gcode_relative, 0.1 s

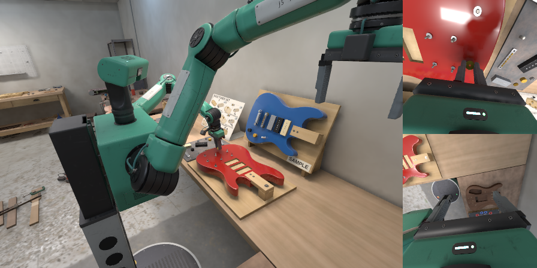R 387 -568 543, 0 0 -100, 0 -100 0, 110. L 549 131 94, 15 0 -99, 0 100 0, 19. Base. Camera -19 -737 655, 42 81 -41, 87 -49 -6

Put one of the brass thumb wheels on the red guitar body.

T2 G91 G1 X0.8 Y-0.3 Z-0.5 A-0.1 B5.3 C-0.2 S0.3
